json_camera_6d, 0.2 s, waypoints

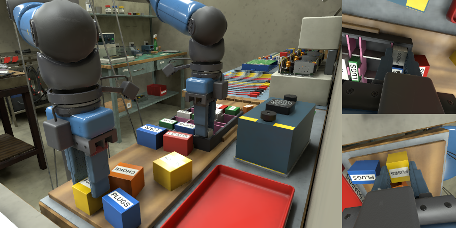R -127 107 377, 3 94 34, -82 -17 54, 36. L 79 33 558, 2 94 34, -57 29 -77, 24. Base. Camera 281, -3 -94 -34
{"right": {"position": [-0.127, 0.107, 0.377], "rotation": [-0.571, 0.291, -0.767, -0.820, -0.173, 0.545], "gripper": 0.036}, "left": {"position": [0.079, 0.033, 0.558], "rotation": [0.824, 0.174, -0.539, -0.566, 0.290, -0.771], "gripper": 0.024}, "base": [0.000, 0.000, 0.000]}

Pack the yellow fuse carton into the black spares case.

{"right": {"position": [-0.126, 0.106, 0.377], "rotation": [-0.564, 0.296, -0.771, -0.825, -0.171, 0.538], "gripper": 0.034}, "left": {"position": [0.079, 0.032, 0.558], "rotation": [0.819, 0.176, -0.546, -0.574, 0.289, -0.767], "gripper": 0.031}, "base": [0.000, 0.000, 0.000]}
